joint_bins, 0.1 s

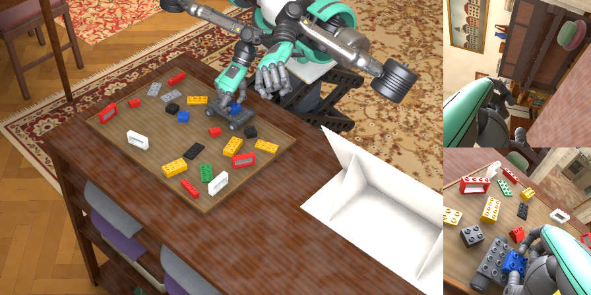R joints 115 0 -90 107 60 -89 96, 413 175 872, 0 4 -100, 98 21 1, 16, tips 18 26 106, 18 68 107, 6 45 63, -10 43 56, -22 42 51. L joints 130 86 -75 132 47 -104 29, 463 427 1100, 16 65 -74, -92 -16 -35, 24, tips 16 -20 106, 17 -74 107, 6 -44 75, -10 -40 66, -21 -39 60. Torso joints 126. Base. Camera 1163 1217 1969, -40 -59 -70, -82 57 -1

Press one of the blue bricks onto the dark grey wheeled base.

128 128 128 128 128 128 128 1 128 128 128 128 128 128 128 128 128 128 128 128 128 128 128 128 128 128 128 128 128 128 63 128 128 128 128 128 128 128 128 128 128 128 128 128 128 128 128 128 128 128
